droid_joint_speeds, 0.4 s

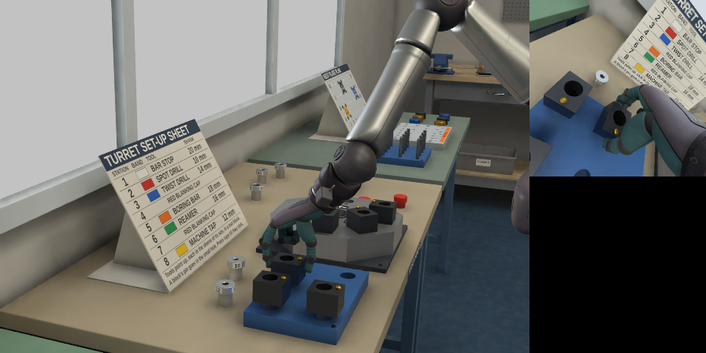R joints -17 54 30 100 75 -36 -66, 513 320 80, 0 0 -100, 99 17 0, 59, tips 15 9 125, 24 83 125, 6 83 126, -10 40 66, -21 39 60. Torso joints 741. Base. Camera -32 1379 590, 48 -84 -27, -87 -50 2

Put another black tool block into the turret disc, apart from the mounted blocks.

[0.00, 0.01, 0.00, 0.00, -0.01, 0.00, 0.01, 0.46, 0.000, 0.009, 0.000, 0.000, -0.001, 0.000, 0.000, -0.002, -0.001, 0.000, 0.000, 0.000, 0.000, 0.000, 0.000, 0.000, 0.000, 0.000, 0.000]
